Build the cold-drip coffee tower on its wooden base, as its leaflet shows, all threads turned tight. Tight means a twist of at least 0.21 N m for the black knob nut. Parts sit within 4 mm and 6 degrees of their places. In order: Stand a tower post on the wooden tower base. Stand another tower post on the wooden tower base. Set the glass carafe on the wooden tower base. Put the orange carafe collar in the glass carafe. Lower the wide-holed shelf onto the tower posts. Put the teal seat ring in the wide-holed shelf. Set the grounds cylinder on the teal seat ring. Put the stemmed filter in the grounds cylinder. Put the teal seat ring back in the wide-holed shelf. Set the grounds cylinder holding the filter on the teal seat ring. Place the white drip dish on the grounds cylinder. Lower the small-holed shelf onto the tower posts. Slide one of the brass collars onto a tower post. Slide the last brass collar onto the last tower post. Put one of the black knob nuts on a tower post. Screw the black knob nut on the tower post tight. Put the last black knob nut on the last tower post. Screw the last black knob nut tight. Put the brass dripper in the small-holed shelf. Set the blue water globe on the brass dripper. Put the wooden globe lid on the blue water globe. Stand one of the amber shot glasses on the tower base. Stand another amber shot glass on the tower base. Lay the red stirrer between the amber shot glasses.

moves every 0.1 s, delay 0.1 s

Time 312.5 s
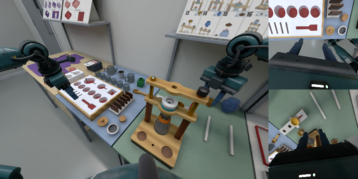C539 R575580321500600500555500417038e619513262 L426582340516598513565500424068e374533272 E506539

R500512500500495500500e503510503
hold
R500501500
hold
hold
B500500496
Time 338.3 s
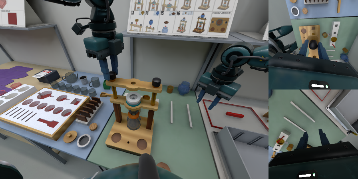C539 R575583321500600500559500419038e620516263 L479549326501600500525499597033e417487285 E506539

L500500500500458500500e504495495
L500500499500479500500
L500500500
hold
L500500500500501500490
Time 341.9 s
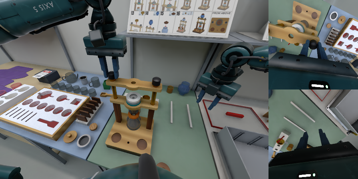C539 R575583321500600500559500419038e620516263 L479549326501600501407501536027e410514303 E506539

L500500500500542501500e501501501
L500500500500521501500
hold
hold
hold
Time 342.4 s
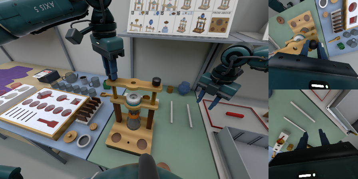C539 R575583321500600500559500419038e620516263 L480549326500600500434500575027e411514303 E506539

hold
hold
hold
L500501501
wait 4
L499501500500500500510
L499501500500500500506
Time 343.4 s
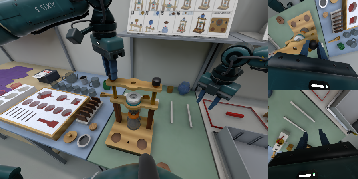C539 R575583321500600500559500419038e620516263 L479549326500600500434500575031e411515303 E506539

hold
hold
L501500500500488500500
L501500500500467500500
L500499500500451500500e499490495
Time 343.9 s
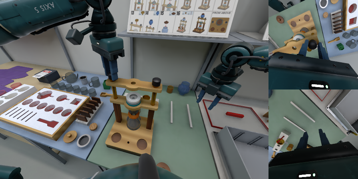C539 R575583321500600500559500419038e620516263 L480549326500600500425500566033e411514303 E506539

L499500500500446500500
L500500500500446500500
L500500500500447500500e500489494
L500500500500446500500
L500500500500446500500
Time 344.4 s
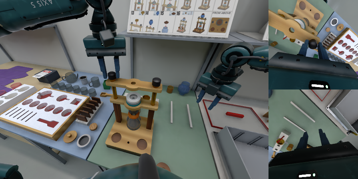C539 R575583321500600500559500419038e620516263 L479549326500600501404500473033e410508300 E506539

L500500500500446500500e501488494
L500500500500446500500
L500500499500446500500
L500500500500446500500e502488492
L500499500500446500500
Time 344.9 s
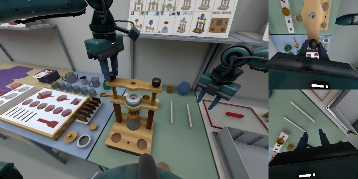C539 R575583321500600500559500419038e620516263 L480549326500600500481500402033e411502296 E506539

L500499500500446500500
L500500500500446500500e503487492
L500501500500447500500
L500500500500447500500
L500500500500446500500e505486491
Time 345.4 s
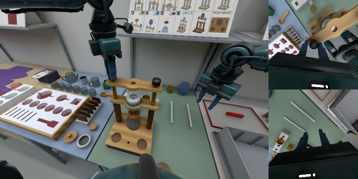C539 R575583321500600500559500419038e620516263 L479549326500600500572500431033e412496292 E506539

L500500500500446500500
L500500500500446500500
L500500500500446500500e508486489
L500500500500446501500
L500499500500446501500
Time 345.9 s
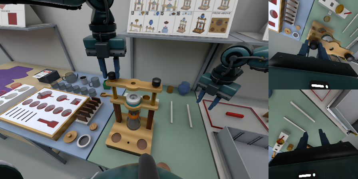C539 R575583321500600500559500419038e620516263 L480549326500600501599499514033e416488286 E506539

L500500500500446500500e503495496
L500500500500446500500e498501501
L499500500500447500500e499501501
L500500500500447500500e501498498
L500500500500446500500
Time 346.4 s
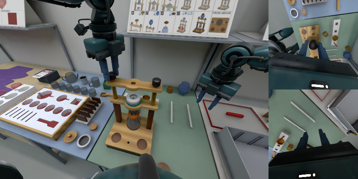C539 R575583321500600500559500419038e620516263 L479549326500600501532499595033e417486285 E506539

L500500500500458500500
L500500500500479500500
hold
hold
L500499500500501500490
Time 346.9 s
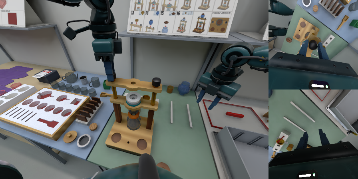C539 R575583321500600500559500419038e620516263 L479549326500600501494499600033e418484283 E506539

hold
L500500500
hold
L500500500500512500500
L500500500500533500493
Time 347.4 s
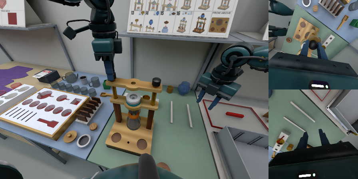C539 R575583321500600500559500419038e620516263 L479549326500600501501499600027e418485284 E506539

L500500500500548500504
L500500500500553500500
L500500500500554500500
L500500500500554500500
L500500500499553500500e495512509
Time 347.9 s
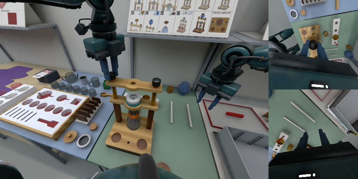C539 R575583321500600500559500419038e620516263 L479549326500600501576499565027e413493290 E506539

L500500500499553500500
L499500500500554500500
L499500499500554500500
L499500499500554500500e497511507
L499500500500554500500
